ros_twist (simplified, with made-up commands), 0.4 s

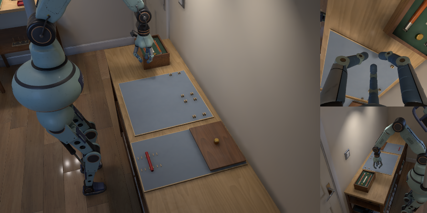R 447 -2 113, -2 1 -100, 100 -1 -2, 28, tips 0 -22 147, 19 11 147, -19 11 147. Base. Camera 178 -1275 952, 19 71 -67, 96 -28 -3

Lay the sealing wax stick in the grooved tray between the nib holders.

twist: {linear: {x: -0.053, y: -0.235, z: 0.001}, angular: {x: 0.00, y: -0.02, z: 0.00}}
gripper: {position: 0.028}
thumb: {thumb_x: 0.000, thumb_y: 0.000, thumb_z: 0.000}
index: {index_x: 0.000, index_y: 0.000, index_z: 0.000}
middle: {middle_x: 0.000, middle_y: 0.000, middle_z: 0.000}
cmd_vel: {linear: {x: 0.000, y: 0.000}, angular: {z: 0.000}}
